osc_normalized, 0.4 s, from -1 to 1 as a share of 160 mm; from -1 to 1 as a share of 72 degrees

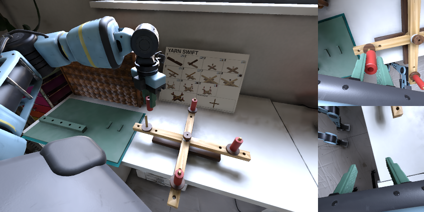R 533 -211 181, -13 33 -93, 93 37 0, 62. L 469 317 198, 0 -1 -100, -8 -100 1, 22. Base. Head 39 41. Camera 202 53 508, 58 48 -66, 64 -77 0

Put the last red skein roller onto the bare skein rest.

[0.000, 0.000, 0.000, 0.000, 0.000, 0.000, -0.13, -0.033, 0.001, -0.022, 0.000, 0.000, 0.000, 1.00, 0.000, 0.000, 0.000, 0.000, 0.000]
